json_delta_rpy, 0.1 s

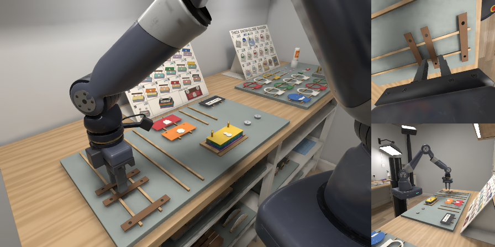R 343 417 61, 0 0 -100, -93 -36 0, 29. Base. Camera -64 402 428, 81 -31 -50, -37 -93 -2

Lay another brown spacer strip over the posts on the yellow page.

{"arm": {"position": {"x": -0.5, "y": 0.4, "z": -0.5}, "rotation": {"roll": -0.2, "pitch": 0.0, "yaw": -0.5}}}
